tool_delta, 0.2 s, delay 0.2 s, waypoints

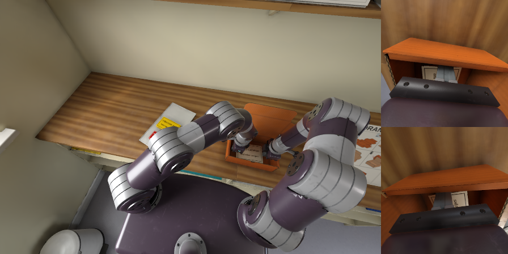R 407 773 313, 6 99 14, -23 15 -96, 0. L 243 774 345, 0 100 8, 24 -7 97, 0. Base. Head 12 58. Camera 792, 0 84 53, 100 0 0

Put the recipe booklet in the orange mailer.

R507502501499498500500 L507502502499498500500 B500501500
